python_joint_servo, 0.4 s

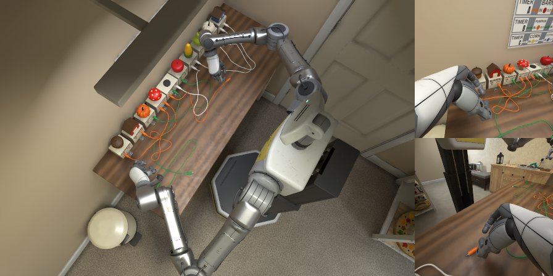R joints 51 54 -54 89 113 -103 -60, 497 -304 77, -45 -28 -85, -44 90 -6, 4, tips 17 36 122, 19 65 123, 7 47 80, -11 44 71. L joints 0 69 -1 132 69 -55 53, 520 337 202, 0 -54 -84, -100 0 0, 5, tips 17 -36 122, 18 -66 124, 7 -47 80, -11 -44 72. Torso joints 767. Base. Camera 220 455 1513, 11 -27 -96, -84 -54 6
right.servo_j([0.884, 0.941, -0.949, 1.557, 1.980, -1.793, -1.043])
right.gripper.move(0.004)
right.move_thumb(0.017, 0.036, 0.122)
right.move_index(0.019, 0.065, 0.123)
right.move_middle(0.007, 0.047, 0.080)
right.move_ring(-0.011, 0.044, 0.071)
left.servo_j([-0.008, 1.201, -0.019, 2.308, 1.199, -0.963, 0.919])
left.gripper.move(0.005)
left.move_thumb(0.017, -0.036, 0.122)
left.move_index(0.018, -0.066, 0.124)
left.move_middle(0.007, -0.047, 0.080)
left.move_ring(-0.011, -0.044, 0.072)
torso.move(0.767)
base.move(0.000, 0.000, 0.000)

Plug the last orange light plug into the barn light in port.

right.servo_j([1.017, 0.920, -1.199, 1.586, 1.995, -1.801, -1.269])
right.move_thumb(0.018, 0.036, 0.122)
right.move_ring(-0.011, 0.043, 0.071)
left.servo_j([-0.008, 1.201, -0.018, 2.307, 1.201, -0.962, 0.919])
left.gripper.move(0.004)
left.move_thumb(0.018, -0.036, 0.122)
left.move_index(0.019, -0.066, 0.124)
left.move_ring(-0.011, -0.044, 0.071)
